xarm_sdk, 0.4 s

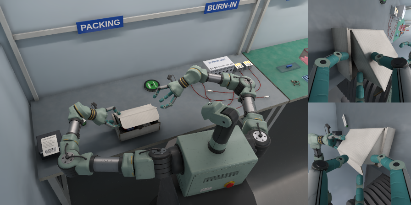R 469 96 996, -6 77 -64, -37 -61 -70, 60, tips 0 -38 147, 33 19 146, -33 19 146. L 454 347 908, 13 -76 -64, 59 -46 66, 60, tips 0 38 146, 33 -19 147, -33 -18 146. Base. Camera -418 411 2006, 64 -20 -74, -24 -97 5
right.set_servo_cartesian([469.2, 96.4, 996.2, -132.4, 18.6, -11.6])
right.set_gripper_position(358)
right.move_thumb(0.0, -38.4, 146.7)
right.move_index(32.7, 18.6, 146.4)
right.move_middle(-32.6, 19.1, 146.2)
left.set_servo_cartesian([454.3, 346.8, 907.5, 134.1, 22.5, 30.1])
left.set_gripper_position(360)
left.move_thumb(0.0, 38.4, 146.4)
left.move_index(32.7, -18.9, 146.7)
left.move_middle(-33.4, -18.2, 146.2)
base.move(0.0, 0.0, 0.0)

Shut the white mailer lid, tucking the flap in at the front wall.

right.set_servo_cartesian([440.1, 144.9, 1006.5, -127.9, 1.8, -1.0])
right.move_thumb(0.0, -38.4, 147.0)
right.move_index(32.6, 18.4, 146.4)
right.move_middle(-32.9, 19.3, 146.1)
left.set_servo_cartesian([454.3, 346.3, 906.8, 134.2, 22.5, 30.2])
left.set_gripper_position(343)
left.move_thumb(0.0, 35.0, 146.1)
left.move_index(33.3, -18.6, 146.1)
left.move_middle(-33.7, -16.8, 146.3)
base.move(-0.1, 0.0, 0.0)
